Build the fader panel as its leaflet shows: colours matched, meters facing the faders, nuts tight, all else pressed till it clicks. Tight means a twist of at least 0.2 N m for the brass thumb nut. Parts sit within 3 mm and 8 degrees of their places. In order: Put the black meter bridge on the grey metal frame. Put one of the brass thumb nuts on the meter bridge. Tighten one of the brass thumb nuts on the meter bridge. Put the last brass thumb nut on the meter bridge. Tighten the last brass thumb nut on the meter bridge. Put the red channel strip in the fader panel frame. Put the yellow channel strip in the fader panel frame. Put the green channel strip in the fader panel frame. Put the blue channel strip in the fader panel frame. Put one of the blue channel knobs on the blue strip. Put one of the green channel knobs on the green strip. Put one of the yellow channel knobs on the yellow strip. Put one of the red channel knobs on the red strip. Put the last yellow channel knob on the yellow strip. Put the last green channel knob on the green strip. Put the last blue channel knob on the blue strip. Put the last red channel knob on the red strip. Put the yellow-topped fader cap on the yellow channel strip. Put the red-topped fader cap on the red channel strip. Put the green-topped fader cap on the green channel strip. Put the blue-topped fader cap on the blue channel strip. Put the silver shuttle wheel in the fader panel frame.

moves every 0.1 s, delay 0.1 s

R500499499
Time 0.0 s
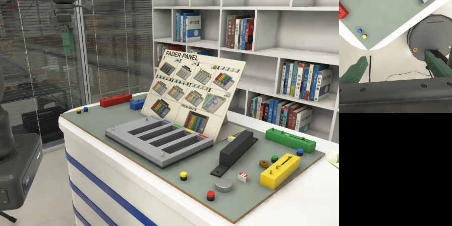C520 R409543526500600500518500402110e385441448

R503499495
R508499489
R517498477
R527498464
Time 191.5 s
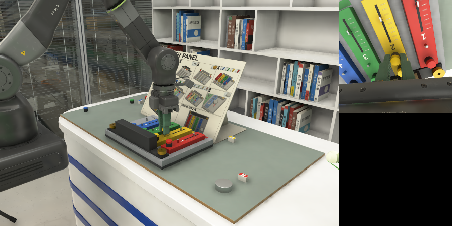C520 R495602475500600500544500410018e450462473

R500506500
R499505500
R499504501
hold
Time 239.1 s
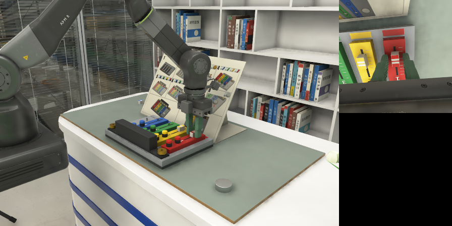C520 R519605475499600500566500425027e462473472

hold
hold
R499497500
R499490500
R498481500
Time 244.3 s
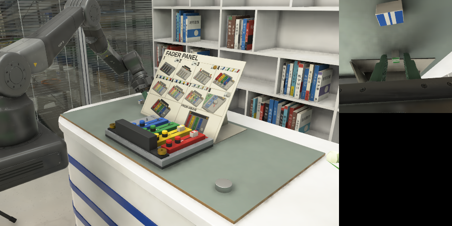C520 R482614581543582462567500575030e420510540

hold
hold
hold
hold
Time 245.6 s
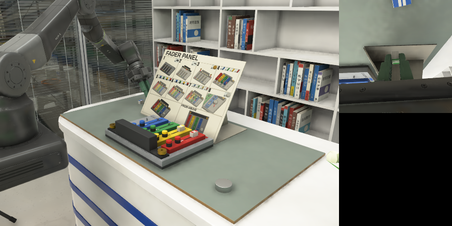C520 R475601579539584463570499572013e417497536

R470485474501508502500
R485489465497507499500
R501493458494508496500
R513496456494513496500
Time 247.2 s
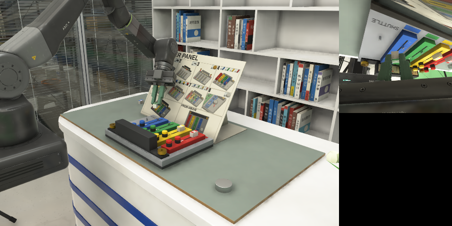C520 R487593518479582446593500464013e444482510

R520498465500525500500
R518503468500523500500
R515509473500520500500
R509514484500512500500
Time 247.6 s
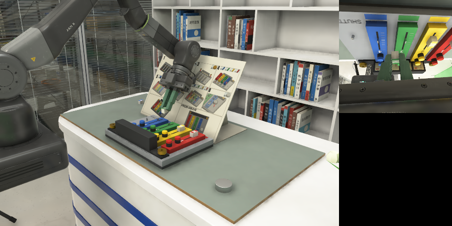C520 R496593503461582457574500432013e456483499

R503516494
R499510500
R499503500500500499500
hold
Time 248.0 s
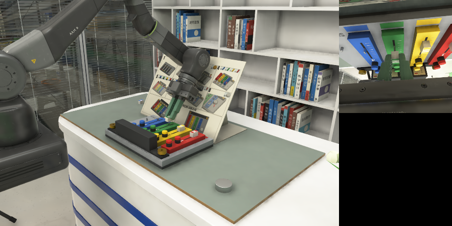C520 R499599499457582462566500425013e461487497

hold
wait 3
R498500500
hold
hold
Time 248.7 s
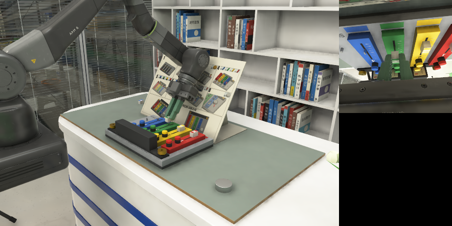C520 R499599499457582462566499425013e461487497

R499499500
hold
R499500500501500500500
R500501500501501500500
R500503500
R500505500
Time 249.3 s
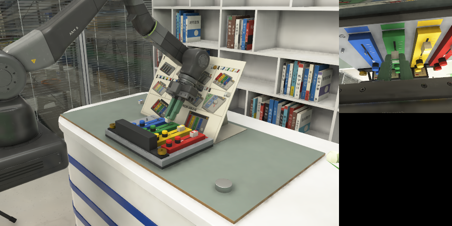C520 R499599499457582463565500424013e461487497

R499505500
R499504500
R499505500
R499506500
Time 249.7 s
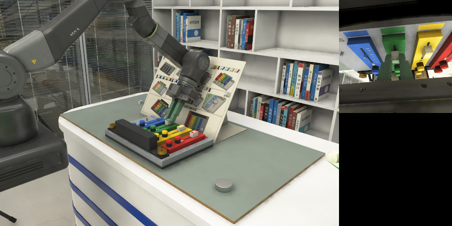C520 R499602499457582463565500424013e462489497

R499505500
R499505500
R499506500
R499505500501500500500
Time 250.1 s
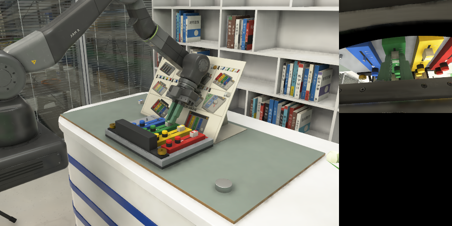C520 R499603499456581462565500424013e463490498

hold
hold
R499503500
R499501500501500499515
R499500500501500499509
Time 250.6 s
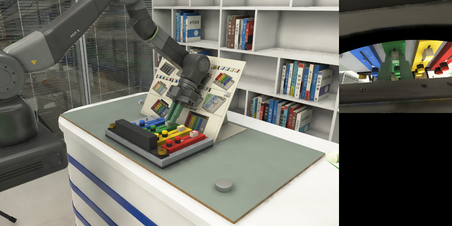C520 R499603499456581462565500424013e463491498

hold
hold
hold
hold
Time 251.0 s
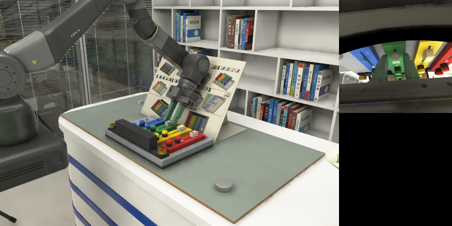C520 R499603499456582462565500424025e463490498

R499498500
R499491500
R498482501
R494472509501499499500
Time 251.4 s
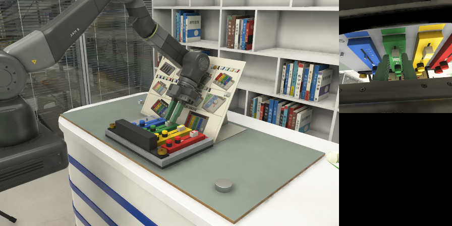C520 R499601499456582463565500424022e462489497

R488467520503499497500
R478477537505498495500
R469492550506497493508
R466500558507496492500
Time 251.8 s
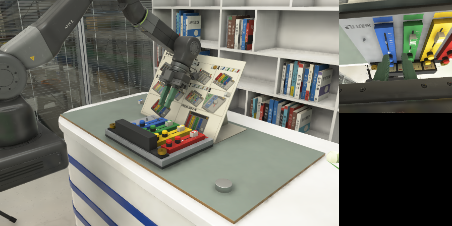C520 R492591511462586466567501426022e453480498

R465501559508496492500
R465500558508496492500
R466500558508497492500
R466501558509497493500
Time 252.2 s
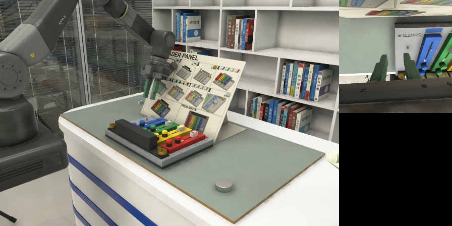C520 R477591537475593474572499430030e439475508

R467500559509496493500
R469500560509496492500
R474500562509497492500
R486500564509497493500
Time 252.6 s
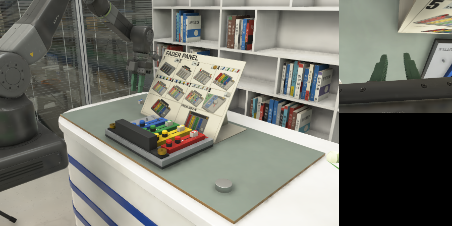C520 R463591563487598485575499434030e425475516

R500502565509496493500
R509511559509496494500
R512520549508497495500
R511529531505499496500
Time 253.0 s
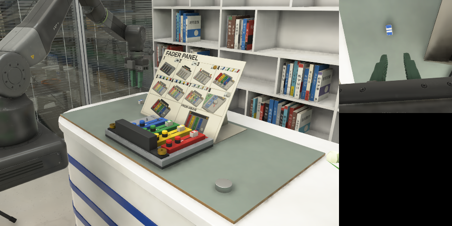C520 R463595590497600496579500439030e420484526

R507534515
R503530504
R502522499501499500500
R501511498
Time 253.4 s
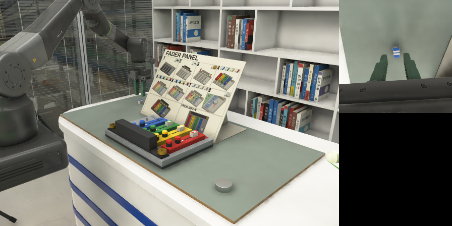C520 R465609597500600499580500439030e422497534

R500503498501500500500
hold
hold
hold
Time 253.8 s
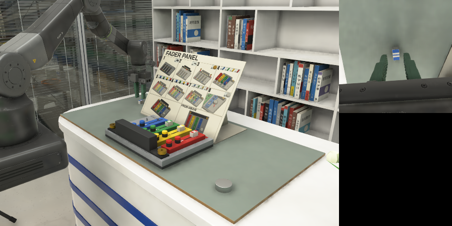C520 R465610597500600500580500439030e422497534

hold
R501499499
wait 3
R500504498
R500511498
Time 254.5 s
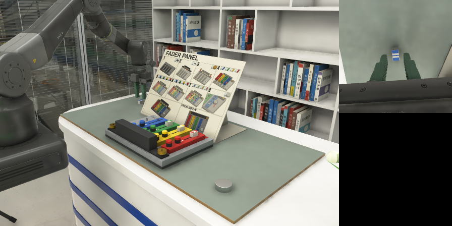C520 R465610597500600500580500439030e423497534

R500513499
R500511499
R500506499
R500502499500500500470
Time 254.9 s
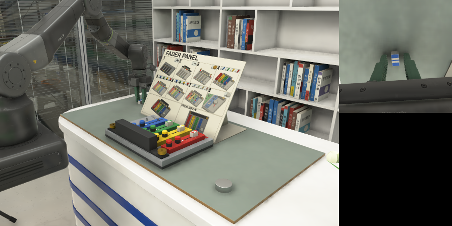C520 R465615597500600500580500439030e423500535

R500499499
hold
hold
hold
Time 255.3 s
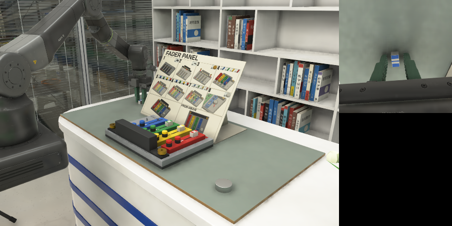C520 R465615597500600500580500439023e423501535

hold
R500498498
R500491498
R499482496
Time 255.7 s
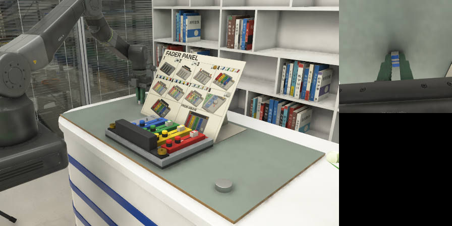C520 R465614596500600500580500439013e423500535

R494474484500501500500
R489472468500502500500
R486478451500503500500
R488488439500504500500
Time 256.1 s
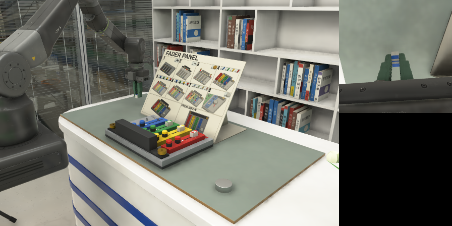C520 R462605587500600500578500438013e421489530

R500492435500505500500
R513491435499505500500
R523490437499504500500
R528490439499504500500
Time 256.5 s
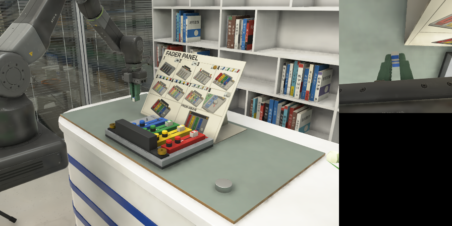C520 R464601560500600500574500433013e422473516

R530490439500504500500
R530490439500504500500
R530489440499504500500
R529491441499504500500
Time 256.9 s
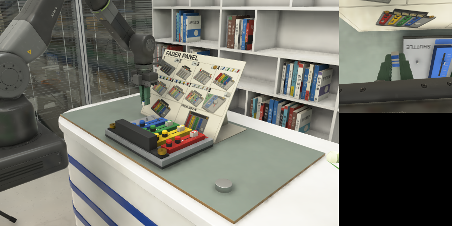C520 R477597533500600501570501428013e430465502

R527496445500504500500
R524502452500503499500
R514510471499502499500
R505515490
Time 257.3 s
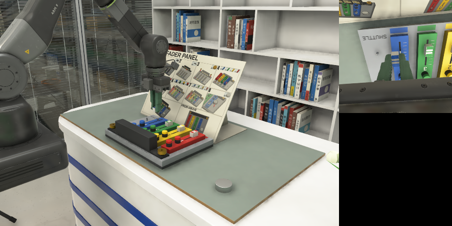C520 R488596511500600501566501425013e438462490

R500511499
hold
hold
hold
